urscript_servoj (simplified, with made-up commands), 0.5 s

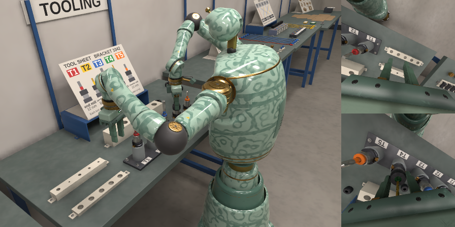R joints 133 7 -119 119 -86 65 -131, 348 -13 966, 0 0 -100, -49 87 0, 41. L joints 106 89 -77 114 151 -138 79, 368 457 1064, 0 0 -100, 0 100 0, 30. Torso joints 290. Base. Camera -165 1118 1602, 38 -79 -48, -91 -42 -4
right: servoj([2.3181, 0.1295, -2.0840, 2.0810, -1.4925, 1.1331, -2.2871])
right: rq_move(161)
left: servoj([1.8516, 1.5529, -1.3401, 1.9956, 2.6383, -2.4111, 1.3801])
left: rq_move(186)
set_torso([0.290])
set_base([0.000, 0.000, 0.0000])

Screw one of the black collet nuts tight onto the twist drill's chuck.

right: servoj([2.3588, 0.1091, -2.1203, 2.0835, -1.4407, 1.0767, -1.2103])
right: rq_move(185)
left: servoj([1.8528, 1.5520, -1.3391, 1.9948, 2.6412, -2.4142, 1.3827])
set_base([0.000, 0.000, -0.0003])
